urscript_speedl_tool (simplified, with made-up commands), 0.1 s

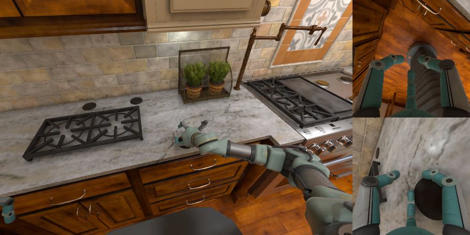R 30 560 511, -37 57 73, 26 82 -51, 56, tips 0 -36 147, 31 17 147, -31 18 146. L -441 448 85, 0 100 1, 27 0 96, 36, tips 0 26 147, 22 -13 146, -22 -13 146. Base. Head -14 41. Camera 587, 0 66 75, 100 0 0

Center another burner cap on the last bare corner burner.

right: speedl(in_tool([0.007, 0.045, -0.065, 0.00, 0.00, 0.00]), a=5)
right: rq_move(149)
right: set_thumb([0.000, 0.000, 0.000])
right: set_index([0.009, 0.013, -0.004])
right: set_middle([0.000, 0.000, 0.000])
left: speedl(in_tool([0.000, 0.000, 0.000, 0.00, 0.00, 0.00]), a=5)
left: rq_move(191)
left: set_thumb([0.000, 0.000, 0.000])
left: set_index([0.000, 0.000, 0.000])
left: set_middle([0.000, 0.000, 0.000])
set_base([0.000, 0.000, 0.00])
set_head([0.00, 0.00])
